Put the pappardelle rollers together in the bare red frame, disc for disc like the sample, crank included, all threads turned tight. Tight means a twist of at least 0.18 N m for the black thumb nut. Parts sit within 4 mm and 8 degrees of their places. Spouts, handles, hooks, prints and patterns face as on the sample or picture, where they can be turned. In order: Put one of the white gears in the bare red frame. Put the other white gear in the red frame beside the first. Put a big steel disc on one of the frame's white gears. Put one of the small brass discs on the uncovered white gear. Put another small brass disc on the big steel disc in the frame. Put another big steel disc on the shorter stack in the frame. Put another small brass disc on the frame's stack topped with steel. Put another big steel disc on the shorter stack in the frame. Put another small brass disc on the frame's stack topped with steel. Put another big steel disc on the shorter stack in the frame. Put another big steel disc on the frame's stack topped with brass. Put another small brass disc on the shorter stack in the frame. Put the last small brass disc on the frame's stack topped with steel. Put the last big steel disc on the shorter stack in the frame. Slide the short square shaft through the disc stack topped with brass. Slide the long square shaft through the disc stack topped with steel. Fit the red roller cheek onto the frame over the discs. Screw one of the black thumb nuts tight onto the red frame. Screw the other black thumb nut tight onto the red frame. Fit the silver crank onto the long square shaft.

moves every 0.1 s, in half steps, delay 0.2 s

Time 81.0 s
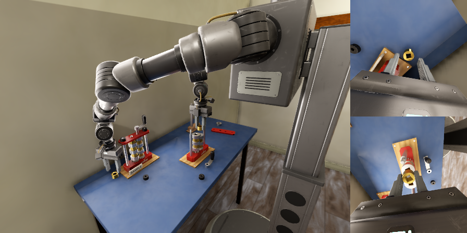C521 R530597451500600500576500435030e542500503 L419628409500600500403500525049e452518375

R499518501 L500520500500492500500
R499528501 L500530500500490500500
R500532500 L500532500500492500500
R500526500 L500528500
R499518499 L503518500
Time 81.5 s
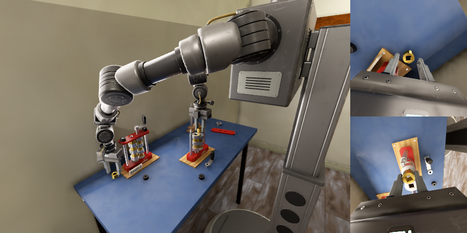C521 R529601451500600500576500435030e542503503 L419632409500600500402500520049e453521376

R500510497 L500508500
R500506497
R500502500 L501502499
hold
hold
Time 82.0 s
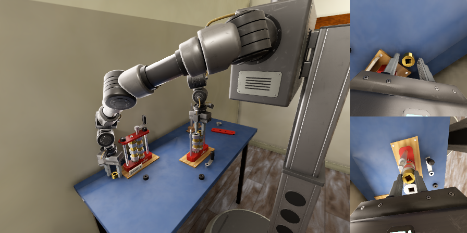C521 R529605451500600500576500435030e543506502 L419636409500600500402500519049e455525378

R500500500 L500498500
hold
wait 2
R500500500500500500531 L500500500500500500471
hold
hold
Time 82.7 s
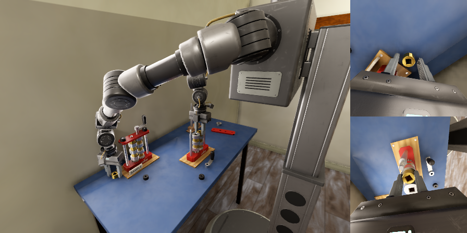C521 R529605451500600500576500435030e543507502 L419636409500600500402500519049e455525378

hold
hold
hold
R501490501 L500490500
R501474501 L500474500e489472495
R507464510 L500444494500498500500
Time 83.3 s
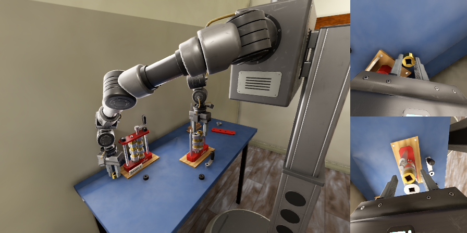C521 R529605451500600500576500435061e543507502 L419636409500600500402500519030e455525378

R523470525500498500500 L504412484500494500500
R541486553500496500500 L513388471500494500500
R557506576500494500500e545494575 L530380462499494499500
R569522598500492500500 L557388469499500499500
R571530611500492500500 L586406488499508499500
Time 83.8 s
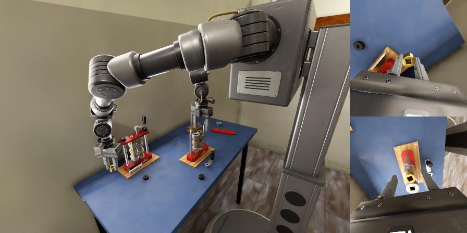C521 R534599458500600500577500437061e548502512 L420618405499600500401499516030e449506364

R569532620500492500500 L606426510499516499500e499450460
R566534623500494500500 L615444526499522499500e500460492
R564534624500494500500 L619456538499526499500e498472520
R562534627500494500500 L622462546500528500500e497478538
R560536626500492500500e634518574 L623466553501530499500
